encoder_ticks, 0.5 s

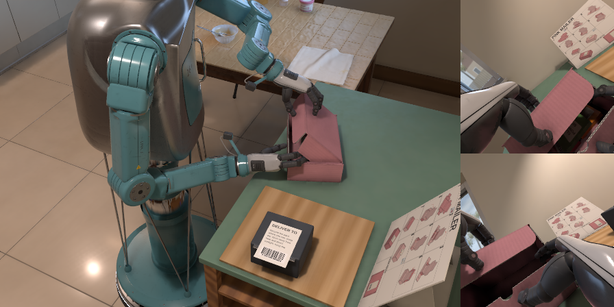R joints -7 12 -41 90 60 43 16, 411 -47 867, 74 66 -10, 65 -69 31, 71, tips 15 4 125, 21 89 125, 4 89 125. L joints 57 26 -82 125 3 -90 77, 439 30 948, 28 -5 -96, -94 17 -28, 46, tips 15 -16 124, 21 -77 125, 4 -76 125. Torso joints 345. Base. Camera 345 -1098 1780, -8 74 -66, 100 9 -2
1970,2181,1576,3073,2734,2532,2226,71,15,4,125,21,89,125,4,89,125,2699,2347,1114,3465,2085,1021,2927,46,15,-16,124,21,-77,125,4,-76,125,345,0,0,2048

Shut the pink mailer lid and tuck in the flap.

1969,2180,1577,3065,2747,2527,2240,68,15,3,125,21,89,125,-2,83,125,2703,2353,1102,3440,2064,1056,2935,29,15,-22,124,21,-73,124,4,-75,125,345,0,0,2048
